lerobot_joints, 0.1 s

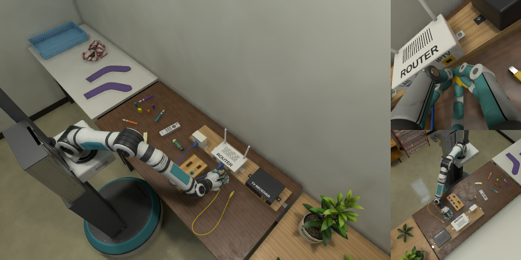R joints 63 64 78 87 46 47, 549 -547 820, 82 -1 -57, -57 -1 -82, 15, tips 0 -15 147, 14 -9 147, 16 2 145, -4 16 147, -14 -5 147. Torso joints 676. Base. Camera 66 -902 2049, 39 46 -80, 72 -70 -5
{"j1.pos": 62.5, "j2.pos": 64.1, "j3.pos": 78.3, "j4.pos": 86.7, "j5.pos": 46.5, "j6.pos": 46.6, "grip.pos": 9, "thumb_x.pos": 0.0, "thumb_y.pos": -14.5, "thumb_z.pos": 146.9, "index_x.pos": 13.9, "index_y.pos": -9.4, "index_z.pos": 146.8, "middle_x.pos": 15.6, "middle_y.pos": 2.2, "middle_z.pos": 144.6, "ring_x.pos": -4.4, "ring_y.pos": 15.6, "ring_z.pos": 146.6, "little_x.pos": -13.7, "little_y.pos": -4.8, "little_z.pos": 146.7, "t1.pos": 675.9, "forward.pos": 0.0, "left.pos": 0.0, "turn_left.pos": 0.0}

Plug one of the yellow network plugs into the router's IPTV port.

{"j1.pos": 62.3, "j2.pos": 64.5, "j3.pos": 78.0, "j4.pos": 86.6, "j5.pos": 46.6, "j6.pos": 46.5, "grip.pos": 14, "thumb_x.pos": 0.0, "thumb_y.pos": -13.5, "thumb_z.pos": 146.6, "index_x.pos": 15.6, "index_y.pos": -5.2, "index_z.pos": 146.9, "middle_x.pos": -22.5, "middle_y.pos": 14.3, "middle_z.pos": 133.6, "ring_x.pos": 20.6, "ring_y.pos": -6.3, "ring_z.pos": 120.7, "little_x.pos": -14.0, "little_y.pos": -4.9, "little_z.pos": 146.6, "t1.pos": 675.9, "forward.pos": -0.1, "left.pos": 0.0, "turn_left.pos": 0.0}
